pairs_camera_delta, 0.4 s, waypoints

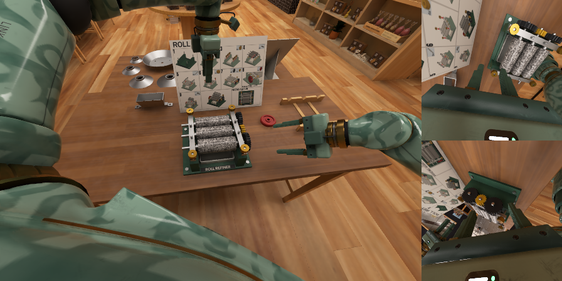R 218 -6 443, -66 7 75, 17 98 6, 71. L -12 -222 480, -3 62 78, 23 77 -60, 35. Base. Camera 1320, 0 -58 -82

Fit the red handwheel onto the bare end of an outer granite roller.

R: position x=+83 y=-10 z=-52 rotation rx=-1.3 ry=+12.9 rz=-6.3 | L: position x=+70 y=+28 z=+33 rotation rx=+2.2 ry=+11.7 rz=+39.1 | base forward=+0 left=+0 turn_left=+0.0
